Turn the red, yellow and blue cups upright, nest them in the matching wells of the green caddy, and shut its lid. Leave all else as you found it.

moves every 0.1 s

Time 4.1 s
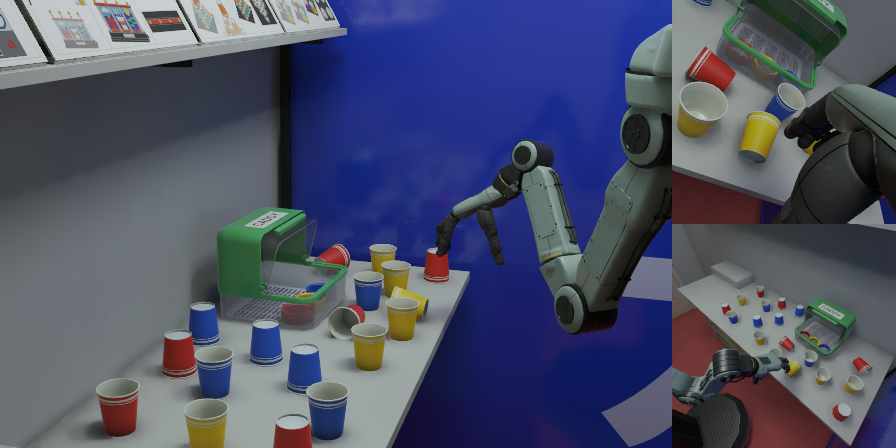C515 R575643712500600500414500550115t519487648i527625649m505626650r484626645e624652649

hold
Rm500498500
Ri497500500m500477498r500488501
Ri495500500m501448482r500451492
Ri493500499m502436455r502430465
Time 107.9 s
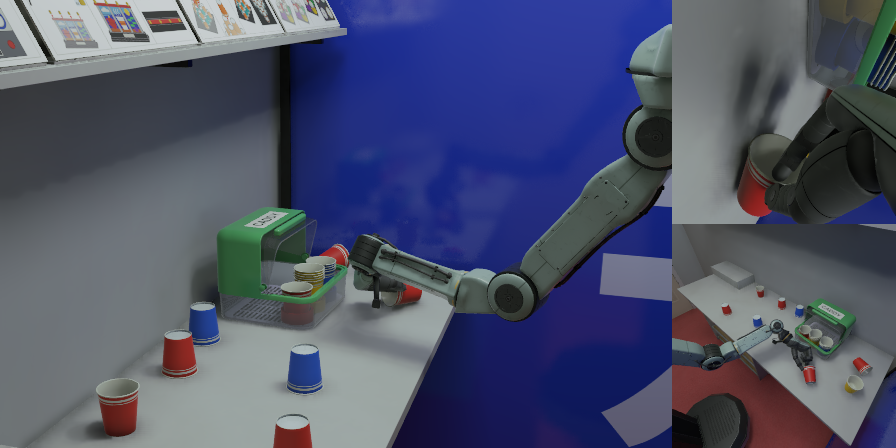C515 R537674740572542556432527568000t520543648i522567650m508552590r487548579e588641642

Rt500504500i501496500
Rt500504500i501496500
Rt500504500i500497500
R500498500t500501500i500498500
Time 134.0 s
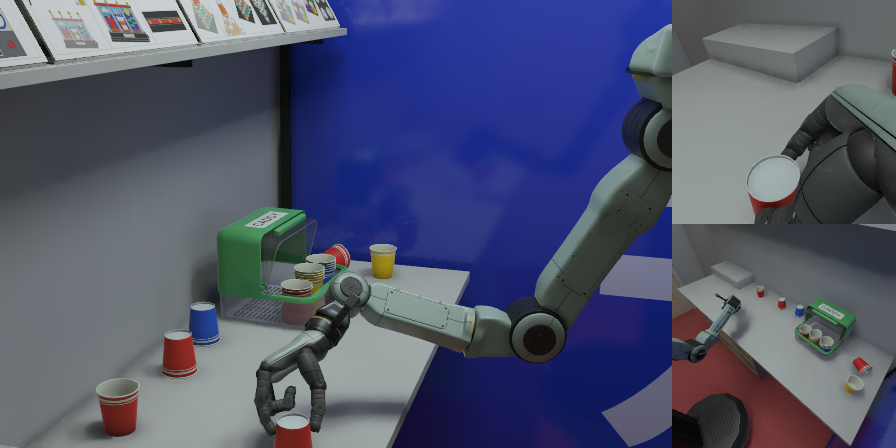C515 R482670563512571430401500483032t519520649i520589650m508552585r487549576e589648610

R500492500502500500500t501508499i501493499m500500496r500500497
R500485501505500500500t501505499i501495499m500500496r500500497
R502482504515501501500t500504499i500496499m501500497r500501497
R503482509524502503500t500502500i500497500m500501499
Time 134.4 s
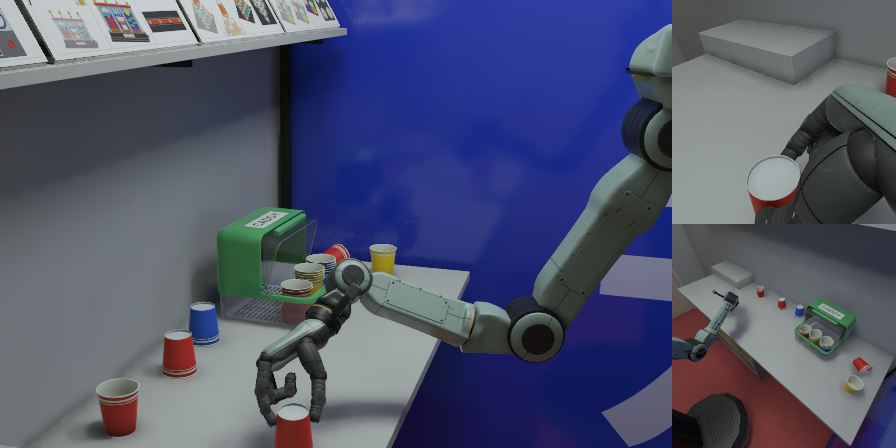C515 R482666563512575435401501484031t520520648i520589650m508552581r487549572e588647609

R505485516531502503500i500498500m500501501r500501501
R507489523534502503500t500501500i500499500m500500503r500500503
R508494529535502503500m500500504
R508498533536502503500r500499503
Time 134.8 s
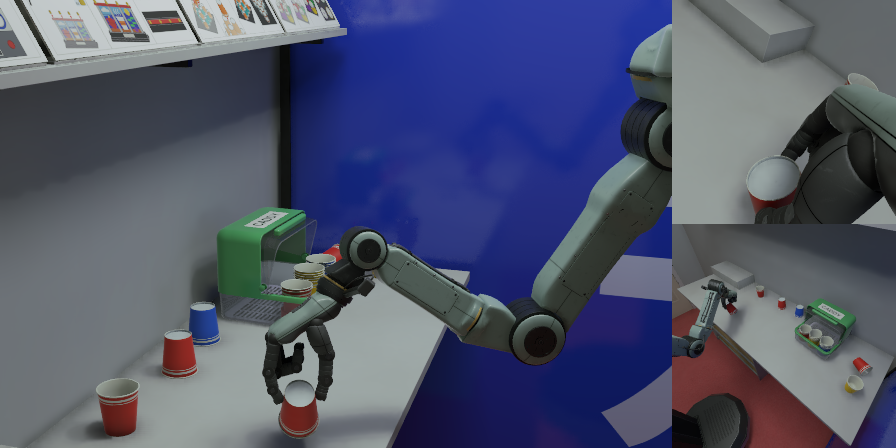C515 R485661575505598481401503489032t519520649i520589650m508553583r487550574e586646603

R509502535537502503500i500499500m500500503
R509507535537502503500t500501500r500499502
R508513534536502502500m500500502r500500502
R507517532536503503500i500499500
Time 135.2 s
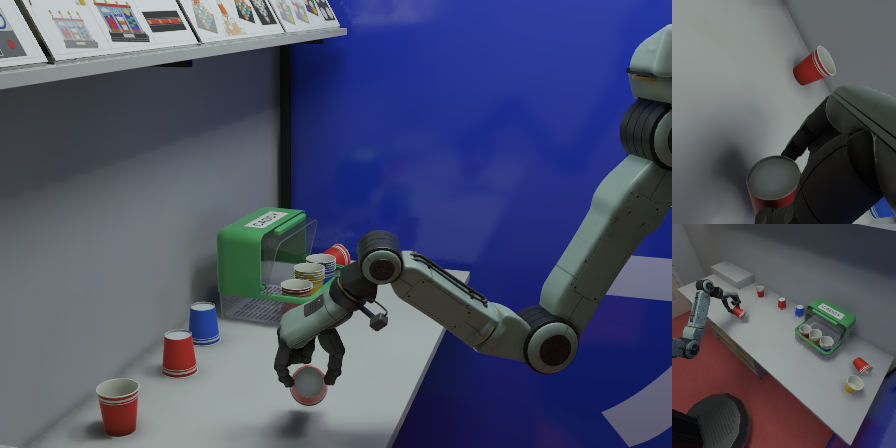C515 R488663591501596527400503494032t519520648i519589650m508553586r487548576e591648598

R506522528535503503500m500500501
R504525522533502503500m500500501r500500501
R502525514529501502500
R501524506522500502500m500500501
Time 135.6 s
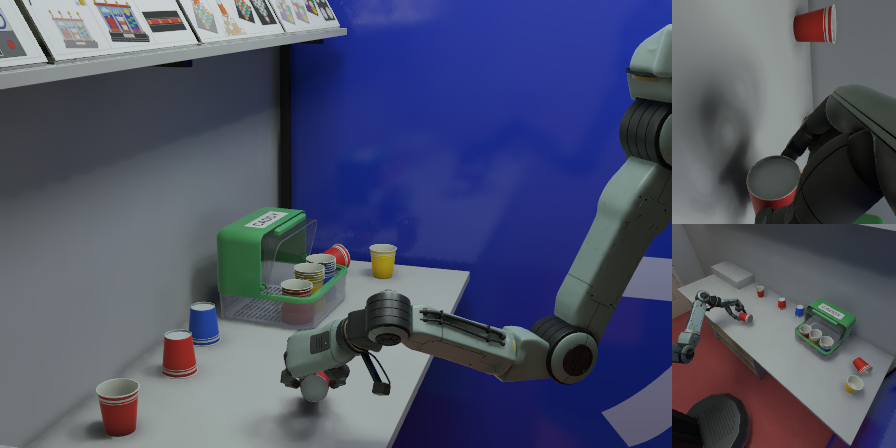C515 R490672605501569573400501500033t519520649i519590650m508552587r487549578e598651595

R501521502513500501500
R501517501
R500509500
hold
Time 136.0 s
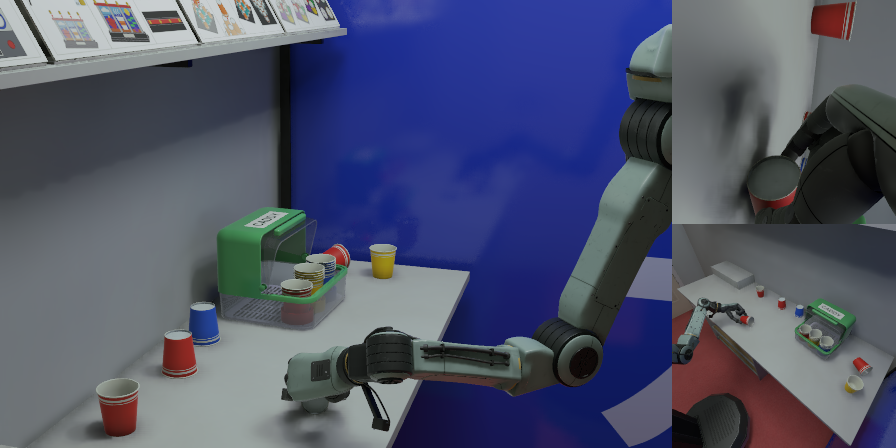C515 R490679606500560580400500501033t519520649i519590650m508552587r487549578e599652594

hold
R500501500i500499500
Rt500501500i500499500
Rt500499500i500501500
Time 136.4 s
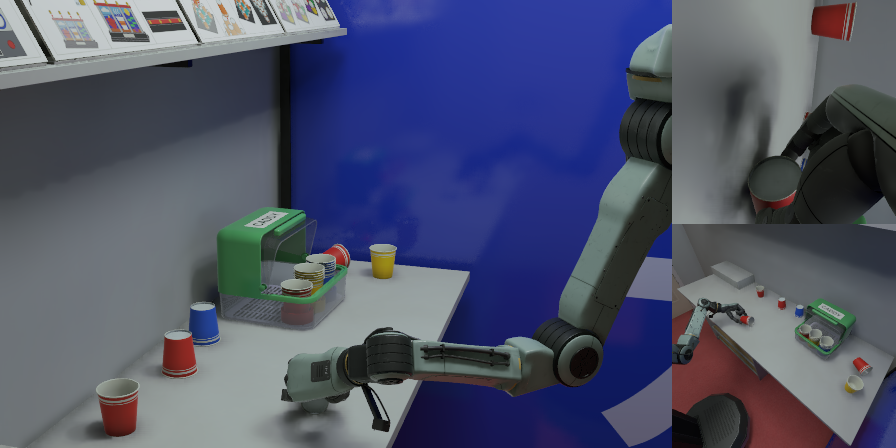C515 R490679605500560580400500500033t519520649i519590650m508552587r487549578e599652594

hold
Rt500498500i500501500
R500498499i500501500
R500493492t500497500i500503500
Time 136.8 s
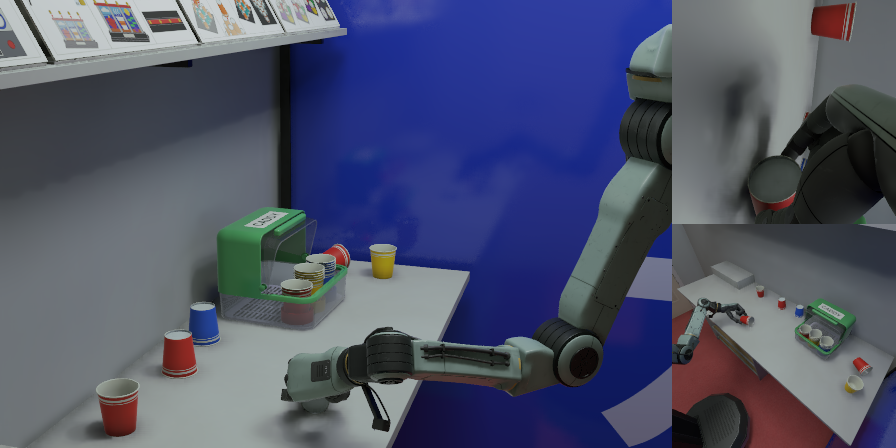C515 R490679605500560580400500500035t519518649i519591650m508552588r487549578e599652594

R500487484t500494500i500508500
R500485481t500491500i500510500m500500501r500500501
R501487483i500509500m500500502
R500492489r500500502
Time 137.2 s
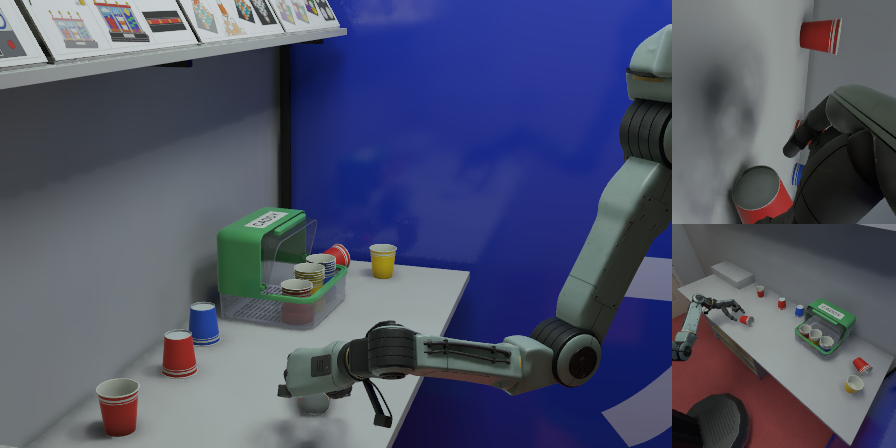C515 R490673597500560580400500500049t519509649i519602650m508552589r487549579e597650590

Rt501499500
hold
hold
R501493503495502500500t500503500
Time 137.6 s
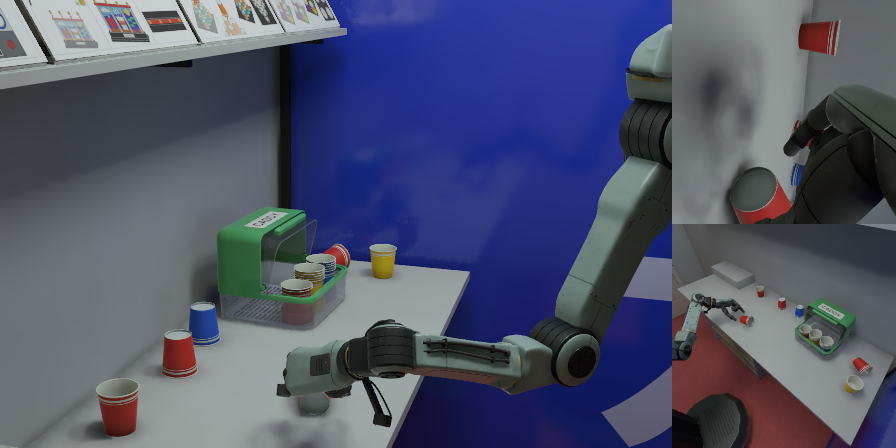C515 R490673597501561579400500501050t520509649i519603650m508552589r487549580e597650590

R501485506488504501500t500507500i500496500
R502478514481507501500t500510500i500493500
R503476521475509501500t500511500i500490500
R503476528471510501500t500511500i500489500
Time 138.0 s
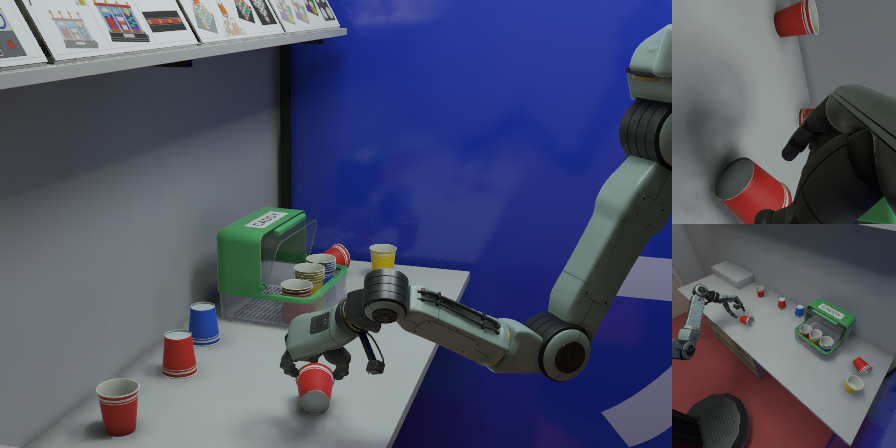C515 R491664603506583556401500511035t520520649i519595650m508552589r487549580e594649594

R504478532469511501500t500510500i500489500
R504482534468511501500t500509500i501489500
R504487536468511501500t500509500i501489500
R504493537468511500500t500509500i501493500
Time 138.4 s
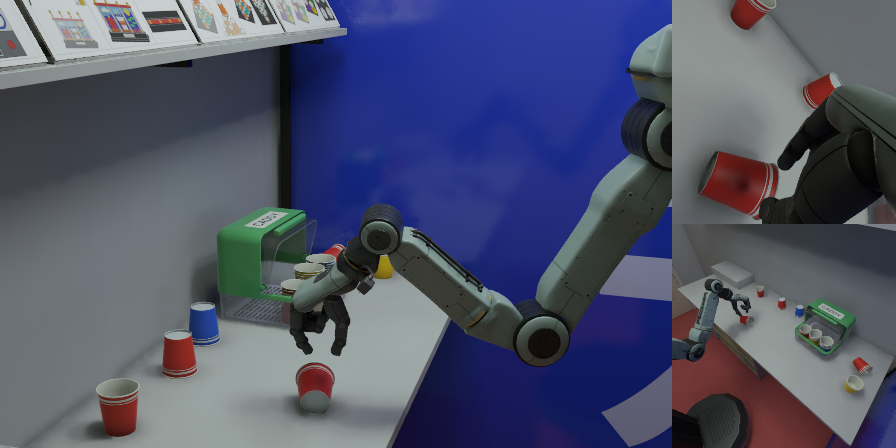C515 R494658616509599510404507526017t519531649i520581650m508552589r487549580e589648606

R504499537469511500500t500503500i500494500
R504505536469512501500t500503500
R505512533468512501500t500501499i500495499r500500499
R505519529469511501500t500506499i501492498m500500497r500500497
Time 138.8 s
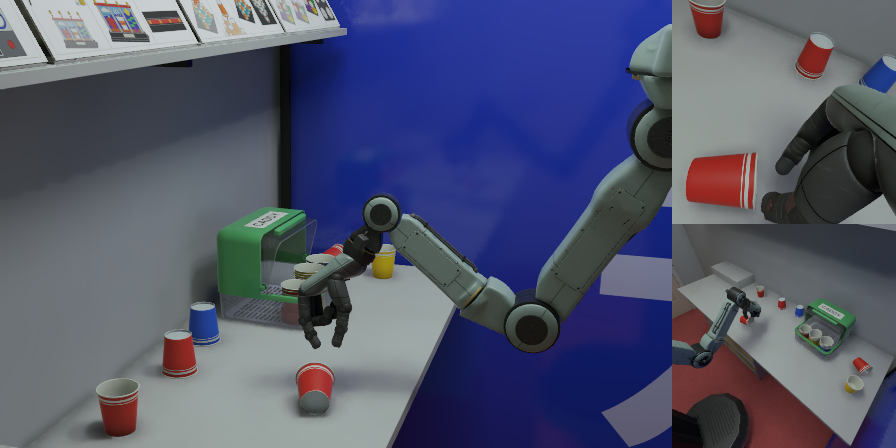C515 R496661629506592462409520536010t520535648i521575650m508552589r487549579e591648622

R505523524470510502500t500501500i500500499m499500500r500499500
R504524516474509502500i500502501m500500501r500500501
R504523507479508501500
R503518499485506500500
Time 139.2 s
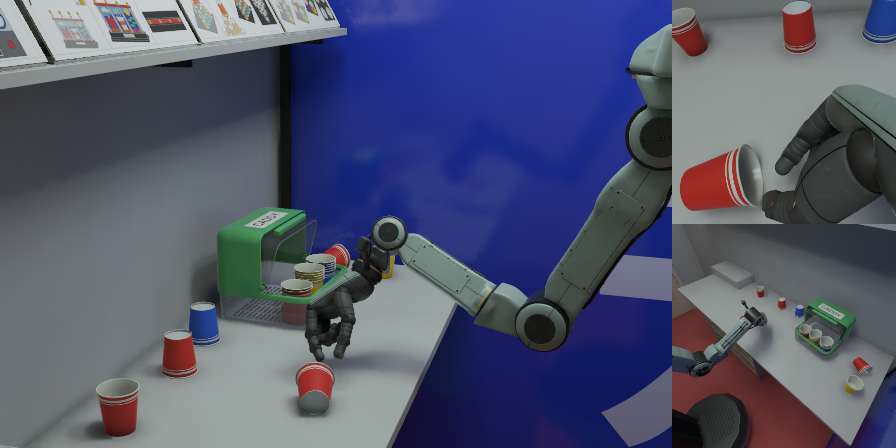C515 R497669633498574433412531537009t519536648i521576650m508552590r487548580e599651628

R502511495490504501500
R501505495
R500502498499501500500
hold
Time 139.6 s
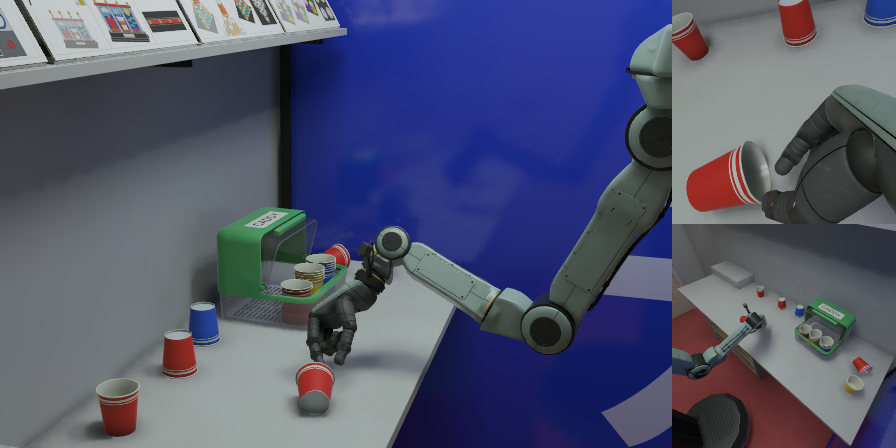C515 R497672631495568426414534537009t519536648i521576651m508552590r487549580e601652628

hold
R501503490500499500500t500501500i500497499
R501506481t500504500i500493499
R501507480501499500500i500494500
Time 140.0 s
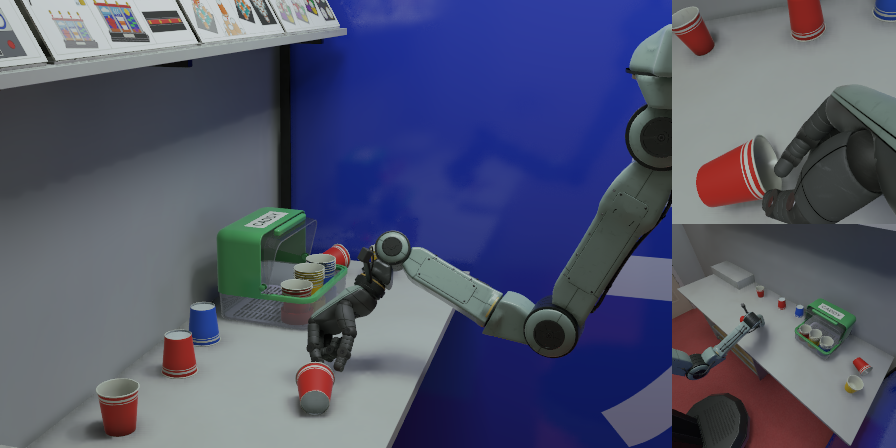C515 R497674626496568426413534536005t520538648i521572650m508552590r487549580e602653626

R502506484t500504500
R501504490t500504500i501496500
R501502495t500504500i501494500
Rt500504500
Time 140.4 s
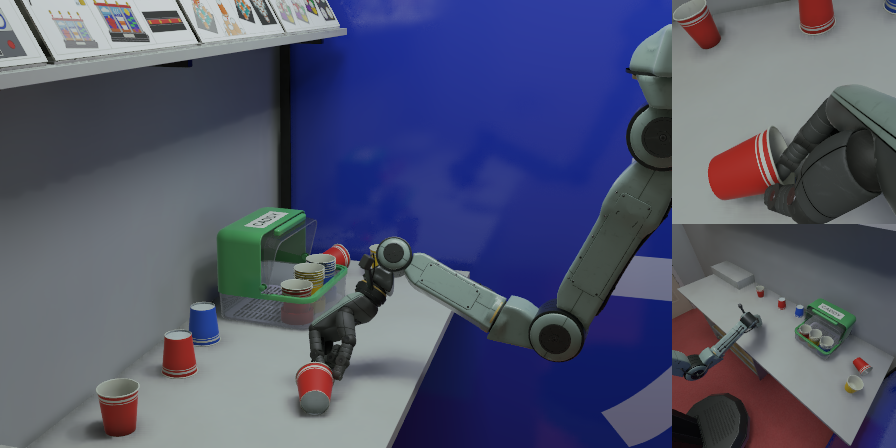C515 R498675622496568427413534536000t520543649i522567650m508552590r487549580e604654624

Rt500504500i501495500
Rt500504500i500497500
Rt500504500
Rt500501500i500498499
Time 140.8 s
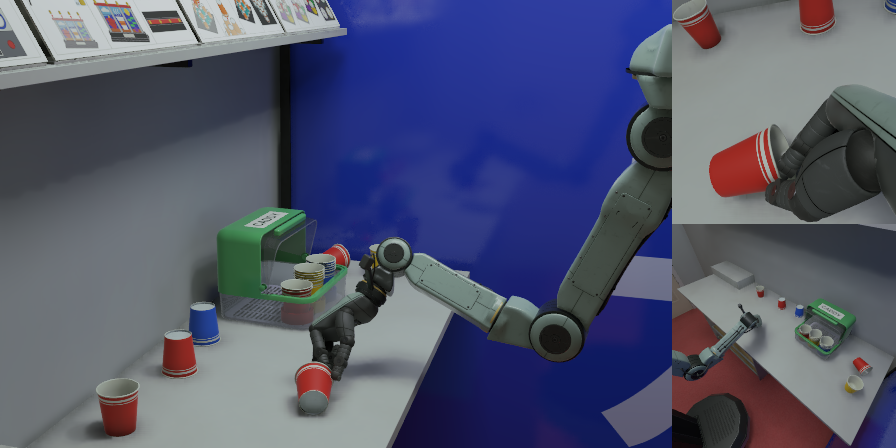C515 R498675622496568427413534536000t520546649i522563651m508552590r487549580e604654624

R500499500t500503499i501495499m500500499r500500499
R500492500501500500500t500508497i501492497m500500496r500500496
R500483502503501500500t501512496i501491497
R500476508510503501500m500500496r500500496
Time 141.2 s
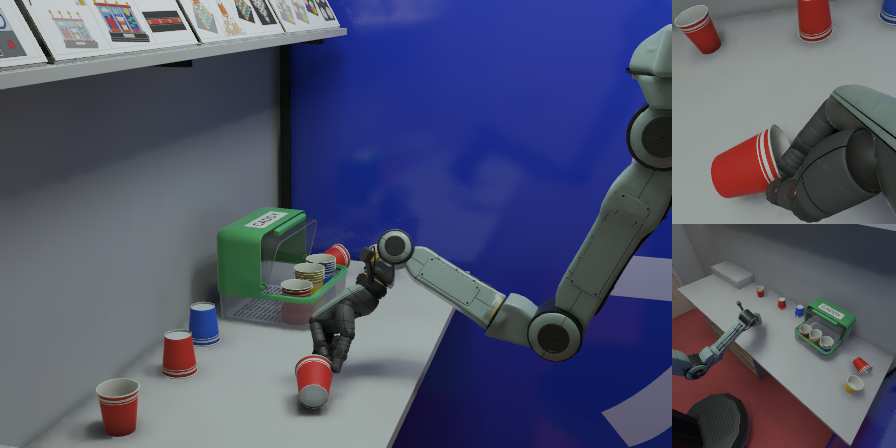C515 R498670623495571430414532539000t519547648i522562650m508553586r487549576e603654624

R501472517517505501500t501509497m500500496r500500497
R501471530522507501500i502490497m500500496r500500497
R500471542526509502500m500500496r500500497
R499472550528509502500m500500496r500501497
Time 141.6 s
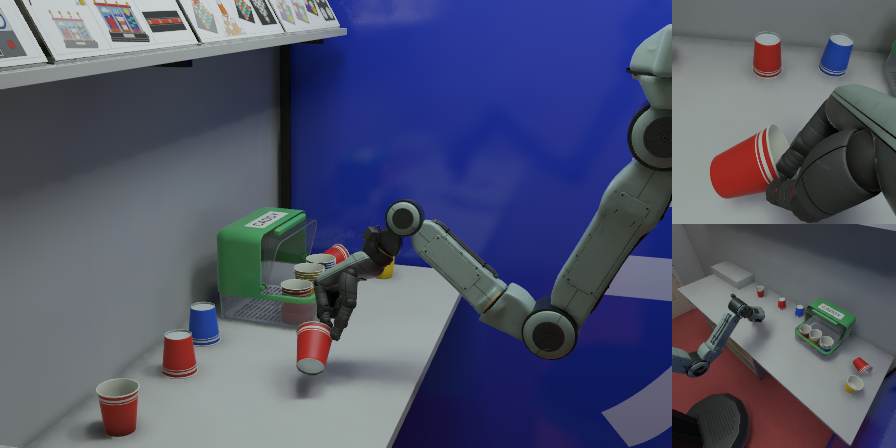C515 R498658639486590459419513557000t519547648i523561650m508553581r487549572e600652624

R499475554529509502500
R499478556528509502500t501510497m500500497r500501497
R498480557528509502500
R498482558528509502500m500501497r500501497
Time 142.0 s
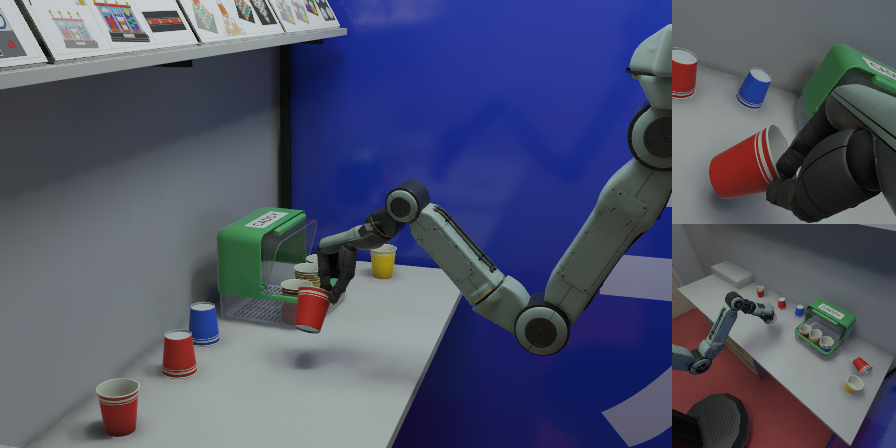C515 R497650662481598496426489567000t519547648i523561650m508553578r487550569e597651625

R497484559527509502500
R496485559527509502500
R496487558527509502500
R495492554526508502500
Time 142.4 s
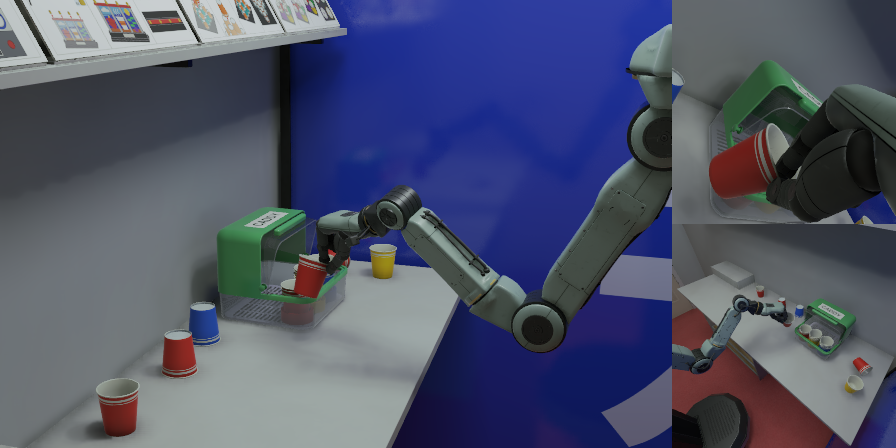C515 R496643693482590540437458565000t519547648i523561650m508554576r487551567e596650626

R493496548524507502500
R490500539520506502500
R488504531516505501500
R487508521511503501500
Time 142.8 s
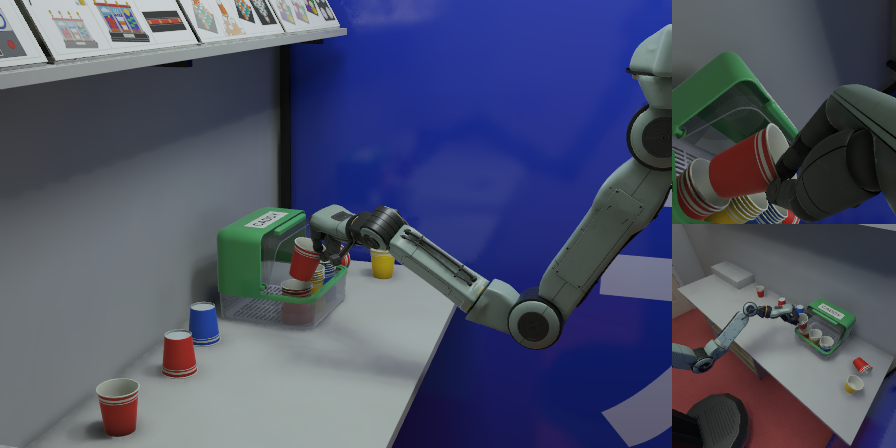C515 R492642708485577562442442558000t519547648i523561650m508554576r487551567e595649628

R488509512
R493506506
R498502502501500500500t502510497i501491497r500501500
hold
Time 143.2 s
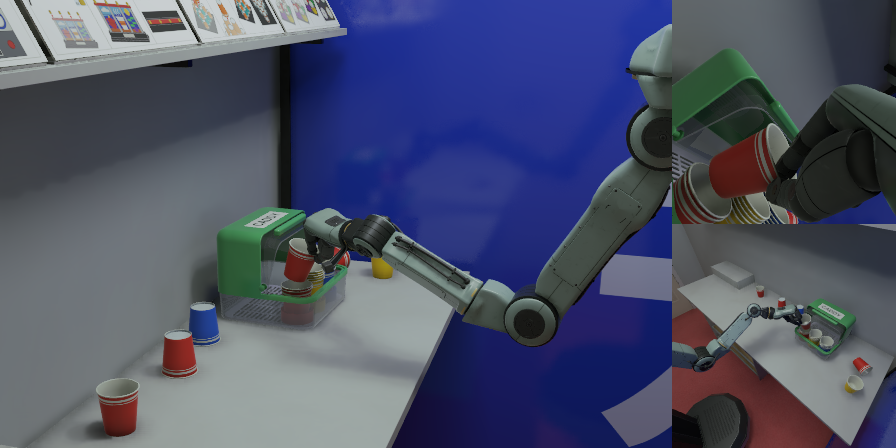C515 R489644712485574565443439556000t520547648i523561650m508554576r487551567e593648628

hold
R497499501498499495500
R494497504496499489500
R490495507493500484500
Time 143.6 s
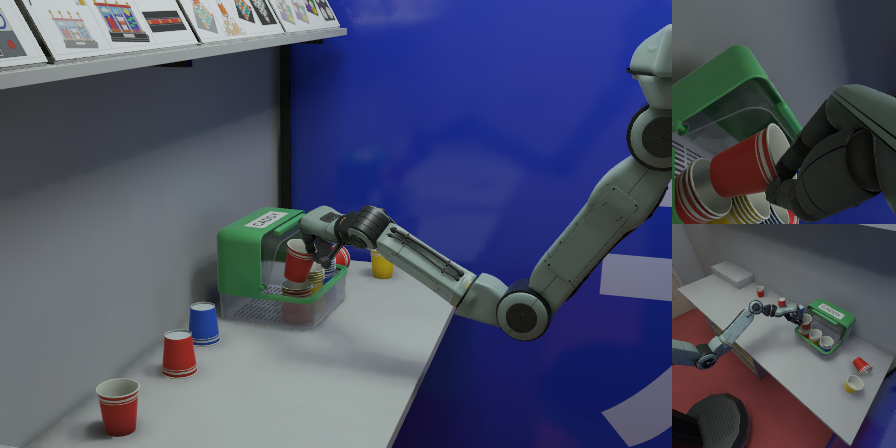C515 R488644713493578562437448557000t520547649i523561650m508554576r487552567e590646630

R488496507492500481500
R491501504493499485500
R495509502496499491500
R499517501498500496500
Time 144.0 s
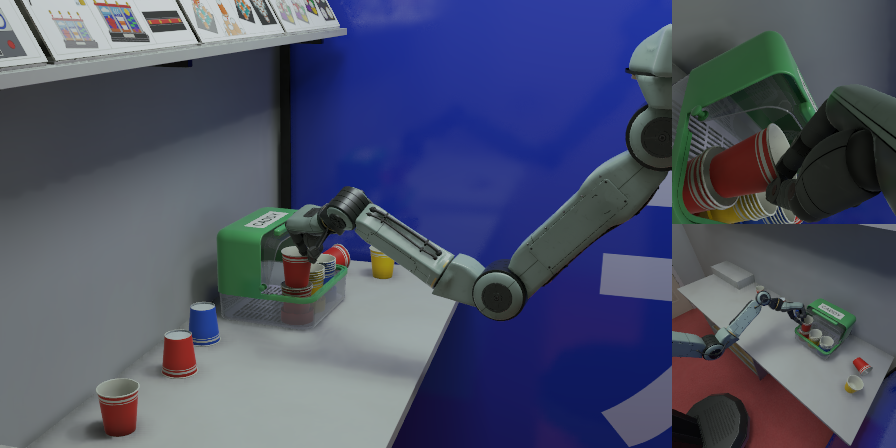C515 R485646715508583556428467561000t520547649i523561650m508554576r487552567e579638635

R500522500
R500526500
R500525500
R500522500
